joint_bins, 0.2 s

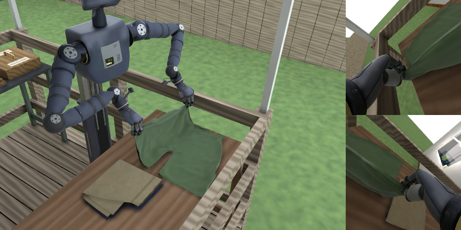R joints 48 47 -82 138 15 -88 80, 392 -116 218, 5 0 -100, 99 11 5, 0, tips 12 53 118, 23 55 125, 4 60 127, -12 51 122, -27 52 109. L joints 24 78 -70 131 4 -58 88, 379 308 149, 5 1 -100, -99 -12 -5, 0, tips 14 -53 119, 22 -61 126, 3 -57 125, -12 -51 122, -28 -53 109. Torso joints 834. Base. Camera 1308 -970 1224, -51 63 -59, 77 64 2

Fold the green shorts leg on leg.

137 125 136 118 142 132 120 0 128 128 128 128 128 128 128 128 128 128 128 128 128 128 128 135 125 132 123 141 129 118 0 128 128 128 128 128 128 128 128 128 128 128 128 128 128 128 128 128 128 128
